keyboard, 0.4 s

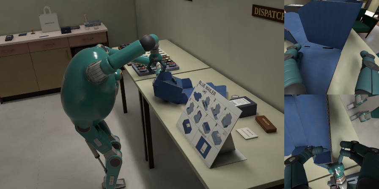R 46 720 1935, 6 100 0, -96 6 26, 38, tips 0 -28 130, 12 27 131, -12 27 131. L 97 835 2007, 13 38 -92, -99 0 -14, 126, tips 0 84 140, 12 -83 141, -12 -83 141. Base. Camera 879, -4 41 91, 100 9 0

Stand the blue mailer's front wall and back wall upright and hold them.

R> d3 f41 s1 x10 thumb 0 6 0 index 0 -5 0 middle 0 -5 0
